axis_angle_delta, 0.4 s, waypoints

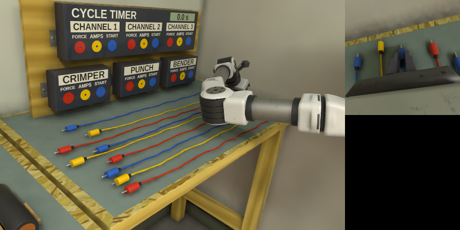R 579 -571 16, -26 -71 -65, -94 35 0, 16. Base. Camera 474 673 378, 29 -88 -38, -93 -35 9

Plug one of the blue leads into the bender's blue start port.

position: 0.0 0.0 2.0; rotation: -0.04 0.95 0.32 0.4; gripper: 0.0
base: 0.0 0.0 0.0
